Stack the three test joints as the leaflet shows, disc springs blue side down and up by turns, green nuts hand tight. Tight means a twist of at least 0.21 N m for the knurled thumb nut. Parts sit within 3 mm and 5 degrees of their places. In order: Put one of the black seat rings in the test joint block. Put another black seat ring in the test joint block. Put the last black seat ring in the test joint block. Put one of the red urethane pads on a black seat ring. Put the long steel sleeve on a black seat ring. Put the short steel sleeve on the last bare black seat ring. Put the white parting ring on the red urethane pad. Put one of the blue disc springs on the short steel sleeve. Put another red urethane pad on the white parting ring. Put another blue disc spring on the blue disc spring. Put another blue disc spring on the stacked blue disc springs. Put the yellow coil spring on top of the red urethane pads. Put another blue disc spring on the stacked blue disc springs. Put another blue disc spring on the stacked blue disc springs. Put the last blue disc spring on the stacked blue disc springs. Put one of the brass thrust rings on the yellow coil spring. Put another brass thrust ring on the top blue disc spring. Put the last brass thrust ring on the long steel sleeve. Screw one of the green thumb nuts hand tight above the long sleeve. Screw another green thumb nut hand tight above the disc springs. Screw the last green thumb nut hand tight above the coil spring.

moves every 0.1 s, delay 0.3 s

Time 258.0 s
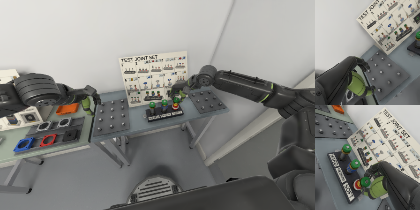C548 R528606354500600500431500572028t515525625i524568625m506568626r490540566l479539560e609558296 L428590324500600501510500400053t515487624i524419626m506419625r490460566l479461559e371541251 E490548

Rt502523492i498490497m499487496r500500497l500500497
Rt502525492i498489496l501500497
Rt502522493i499490497m500490497r500500497
R500499499500505500500i499490497r500500497l501501498
R500498499500513500500l500500498
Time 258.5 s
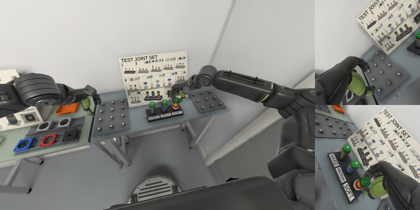C548 R528606354500600500431500572023t515528624i524566625m506566625r490540564l479539557e609558296 L428590324500600501510501400053t515487624i524419626m506419625r490460566l479461559e371541251 E490548

R500498499500519500500r500500497l500500498
R500499500500521500500t504523493i498489497m499488496r500500497l500500498
R501498500500521500500t506526491i497488497m499487495l500501498
R501498500500522500500t509529489i497487496m499485494r500501497l500501498
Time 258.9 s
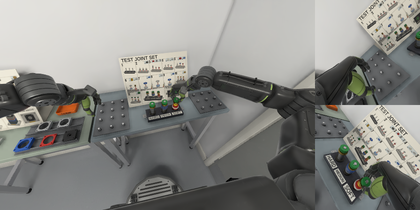C548 R527606354500600500443500582023t512528624i524566625m507567625r490540561l479539555e609558297 L428590324500600501510500400053t515487624i524419626m506419625r490460566l479461559e371541251 E490548

R501498500501522500500t510530488i497486495m499484493l500501498
R501498500501521500500t512530488e488499510
R501498499500521499500t513530488r499501499l500501499
R501498499500522499500
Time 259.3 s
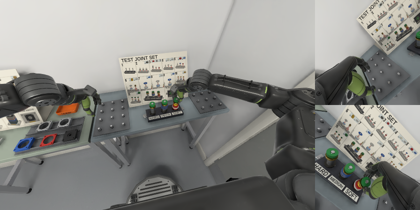C548 R528606354499600500472500596022t509529623i524565625m507566625r490541558l479540552e606560299 L428590324500600501510500400053t515487624i524419626m506419625r490460566l479461559e371541251 E490548

R501498500500519500500t515530488r500501499
R501498499500513500500
R500499498500496500500t518531488r500501499
R499499499
